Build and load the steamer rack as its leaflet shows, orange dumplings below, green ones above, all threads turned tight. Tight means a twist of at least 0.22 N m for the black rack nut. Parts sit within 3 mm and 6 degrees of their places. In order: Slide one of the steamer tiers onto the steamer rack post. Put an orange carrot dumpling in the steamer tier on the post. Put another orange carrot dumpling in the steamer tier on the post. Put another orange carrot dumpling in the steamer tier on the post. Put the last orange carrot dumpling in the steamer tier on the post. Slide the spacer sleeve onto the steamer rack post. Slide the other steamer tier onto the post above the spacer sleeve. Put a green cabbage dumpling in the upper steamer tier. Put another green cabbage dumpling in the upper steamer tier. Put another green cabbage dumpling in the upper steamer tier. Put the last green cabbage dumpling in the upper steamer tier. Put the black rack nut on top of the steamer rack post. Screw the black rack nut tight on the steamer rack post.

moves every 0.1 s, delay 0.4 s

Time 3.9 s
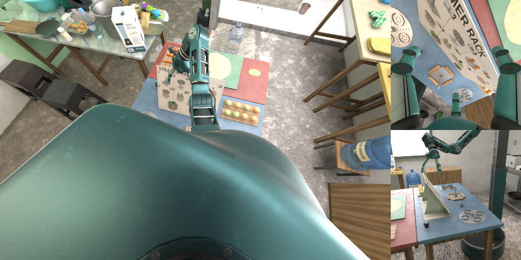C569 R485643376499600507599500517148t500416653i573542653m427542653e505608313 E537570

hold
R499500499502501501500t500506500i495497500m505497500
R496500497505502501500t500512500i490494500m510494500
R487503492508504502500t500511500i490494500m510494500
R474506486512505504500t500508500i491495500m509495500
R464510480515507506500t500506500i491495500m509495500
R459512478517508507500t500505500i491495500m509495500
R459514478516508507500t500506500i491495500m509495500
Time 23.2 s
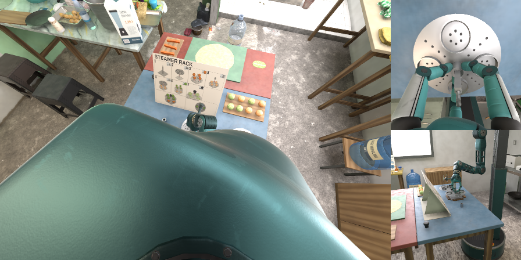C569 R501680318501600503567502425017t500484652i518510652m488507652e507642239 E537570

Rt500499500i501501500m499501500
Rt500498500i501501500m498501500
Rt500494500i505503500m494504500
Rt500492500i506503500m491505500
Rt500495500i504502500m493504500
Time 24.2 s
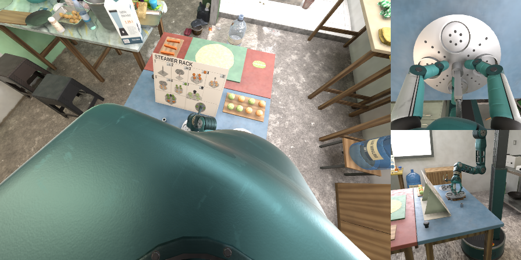C569 R501683318501600504567502426034t500475653i525514652m481511652e507642238 E537570

Rm494503502
R500499499t500497500i502501500m492505502
R500492499t500492500i507504500m485509502
R500483499t500489500i510506500m480512501
R500472499t500491500m482511500
R500467500m495503499
R501471501m504498500
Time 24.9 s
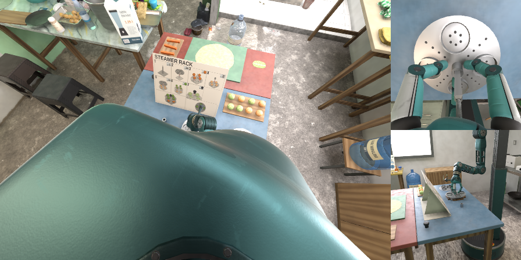C569 R501683318501600504567502426038t500472653i524514652m478513652e507642238 E537570

R503478502500501498500m506496500
R511483505501501494500
R521487509503501491500
R533491514504501487500
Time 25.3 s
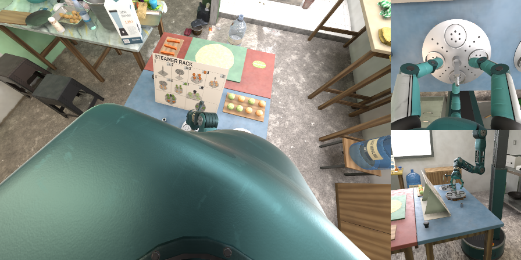C569 R501671317501600504567502426065t500461653i533519652m460523653e507642241 E537570

R543494516504502484500
R548498518504502482500
R549502519505502481500
R548505519505502481500
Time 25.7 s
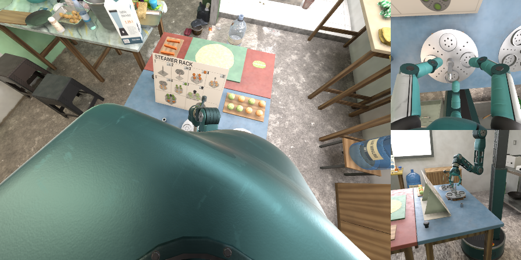C569 R508665320510599507566498425061t500461653i533519652m466520653e508642246 E537570

R547506519505502481500
R545508519505503482500
R545509519505503482500
R543510520505503481500
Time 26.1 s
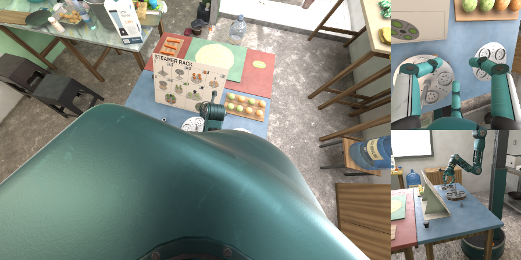C569 R528664328535593512562487422061t500461653i533519652m466520653e508642250 E537570

R542511521505503481500
R542512522505503481500
R542512522504504482500
R542514524503505483500
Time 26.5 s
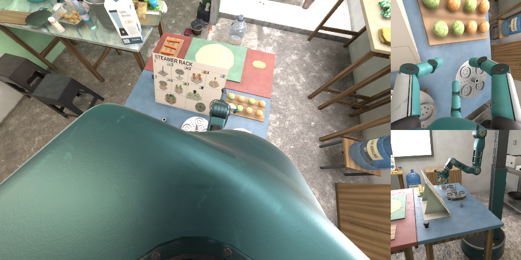C569 R548667336558580516553477419061t500461653i533519652m466520653e509641253 E537570

R541516525501506485500
R536516522497507491500
R530515518494507496500
R519511511494505499500
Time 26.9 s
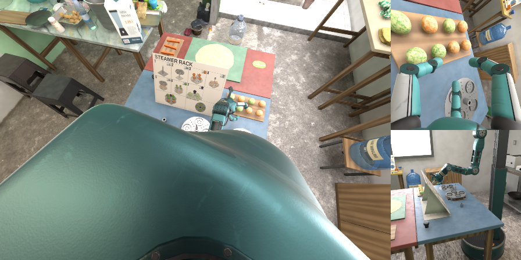C569 R566671345578561515541469414061t500461653i533519652m466520653e511641257 E537570

R509508504496502501500
R503504500
R501502500499500501500
R501501500
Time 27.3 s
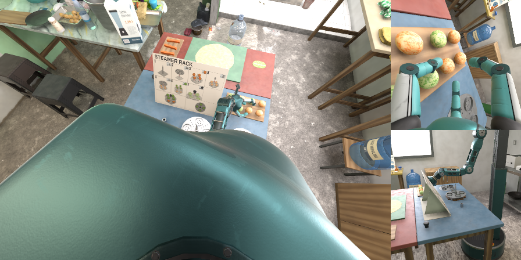C569 R581677353585552504528460413061t500461653i533519652m466520653e516637271 E537570

hold
hold
hold
hold
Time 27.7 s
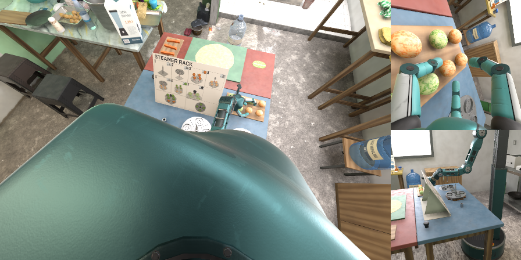C569 R582679354585553501528458414061t500461653i533519652m466520653e517636275 E537570

R505505500
R511510500t500503500i498499500m503498500
R513512500t500503499i497498499m504498499
R510511499t500505499i495497499m506497499
R506507499t500504500i497498500m504498500
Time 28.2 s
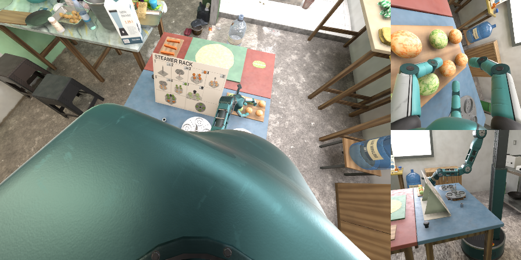C569 R582679353585553501528458414061t500461653i533519652m466520653e517636275 E537570

R502502500t500504501i497498501m503498501
Rt500504501i497498501m503498501
Rt500502500i497498500m501500500
R500500500500501500500t500499499i496498500
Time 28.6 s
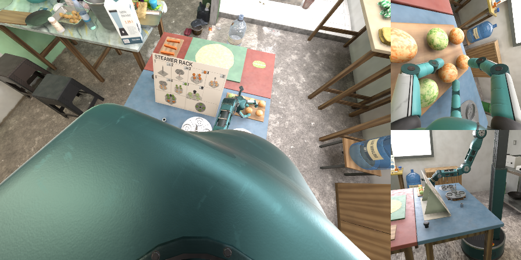C569 R587684353585553501528457414054t500464652i531518652m469518652e519635276 E537570

Rt500505499i497498499m506497498
Rt500506498i496498498m508496497
R499499500500499500500m507496498
R496492499500497500500t500505498i498499499
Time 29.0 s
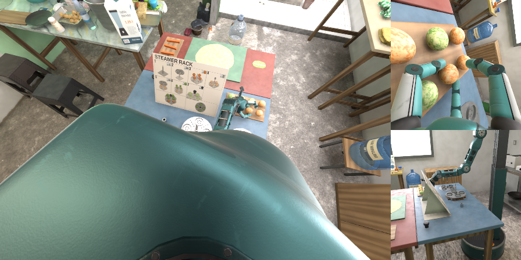C569 R588684353585553501528457414047t500468653i527516652m471517653e520635277 E537570

R492483498500495500500t500505499
R483473495500492500500
R473468491500488500500
R463467488500485500500
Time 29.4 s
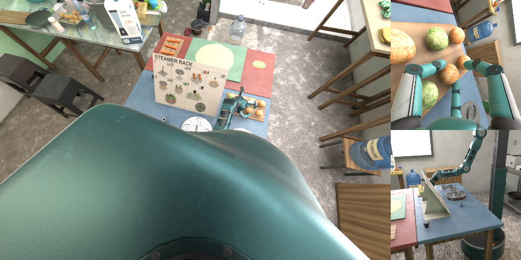C569 R587684353585553501528458414042t500469652i523513651m473516652e520635277 E537570

R457471487500484500500
R453477486500484499500
R450483486500484499500
R448489485500484500500
